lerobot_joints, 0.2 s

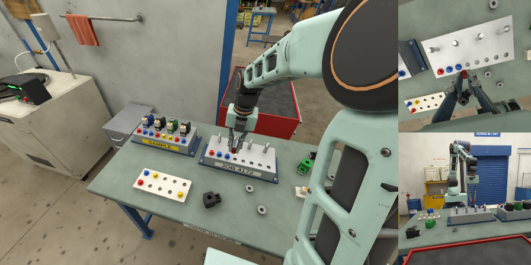R joints -19 16 0 109 0 55 19, 443 145 155, -1 0 -100, 0 -100 0, 14. Torso joints 399. Base. Head 17 44. Camera -1 159 640, 69 21 -69, 29 -96 0
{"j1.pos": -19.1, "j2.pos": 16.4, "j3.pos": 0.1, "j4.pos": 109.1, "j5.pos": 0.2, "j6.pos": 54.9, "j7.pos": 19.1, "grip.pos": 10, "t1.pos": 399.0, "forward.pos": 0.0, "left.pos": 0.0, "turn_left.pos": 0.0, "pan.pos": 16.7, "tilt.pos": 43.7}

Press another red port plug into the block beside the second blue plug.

{"j1.pos": -17.9, "j2.pos": 18.3, "j3.pos": -0.4, "j4.pos": 109.6, "j5.pos": 0.0, "j6.pos": 52.3, "j7.pos": 17.5, "grip.pos": 5, "t1.pos": 399.0, "forward.pos": -0.1, "left.pos": 0.0, "turn_left.pos": 0.0, "pan.pos": 16.7, "tilt.pos": 43.7}
